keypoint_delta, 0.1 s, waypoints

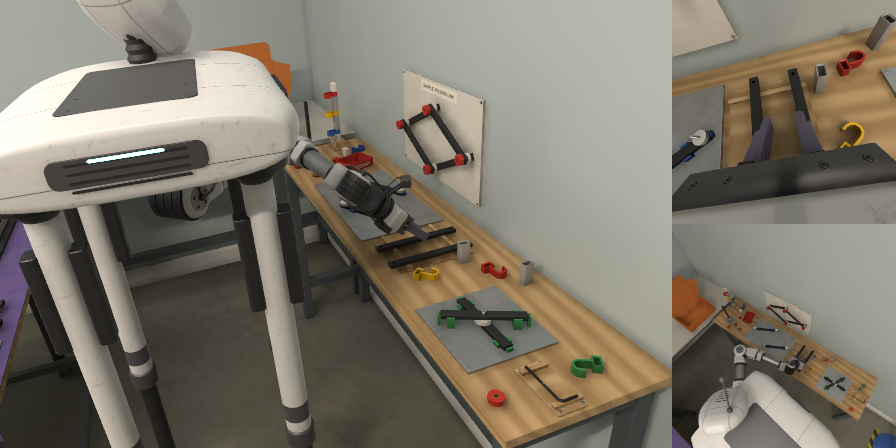R 148 652 1163, 68 69 23, 33 -1 -94, 32. Base. Camera 723, -4 47 88, 100 9 0

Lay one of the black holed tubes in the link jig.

R516500473499500500499499500 B500500500
